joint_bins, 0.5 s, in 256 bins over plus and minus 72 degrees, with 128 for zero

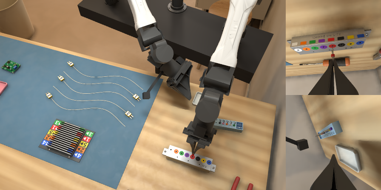R joints 56 54 74 -1 57 -91, 387 272 70, -6 86 -51, -32 -50 -81, 0. L joints -9 27 105 6 89 -1, 550 376 65, 67 8 -74, -13 99 0, 2. Camera 869 439 829, -45 -34 -83, -53 85 -6

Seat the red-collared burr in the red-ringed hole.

128 128 128 128 128 128 0 128 129 129 126 128 129 0
